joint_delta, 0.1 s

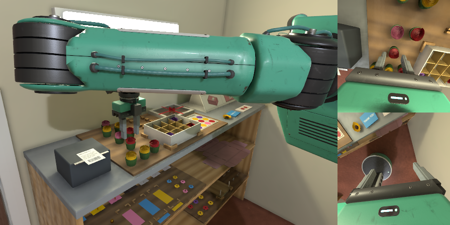R joints 145 80 -126 124 -73 100 -137, 412 -406 1074, 0 0 -100, 0 -100 0, 110. L joints 95 66 -107 110 -92 78 -122, 525 366 870, -1 -1 -100, 23 -97 0, 44. Torso joints 589. Base. Camera -106 654 1195, 77 -55 -33, -57 -82 4

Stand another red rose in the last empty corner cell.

L484498496496488484501500 B500500500
